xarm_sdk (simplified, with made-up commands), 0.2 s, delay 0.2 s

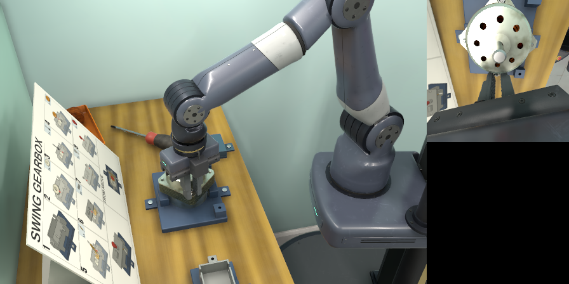R 474 183 84, 0 -1 -100, -84 -55 1, 13. Base. Camera 417 885 791, 1 -77 -63, -100 0 -1
arm.set_servo_cartesian([473.7, 182.7, 84.0, 179.7, -0.2, -56.7])
arm.set_gripper_position(104)
base.move(0.0, 0.0, 0.0)

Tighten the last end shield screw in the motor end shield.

arm.set_servo_cartesian([475.8, 183.5, 83.3, 179.5, -0.3, -81.6])
arm.set_gripper_position(44)
base.move(-0.1, 0.1, 0.0)
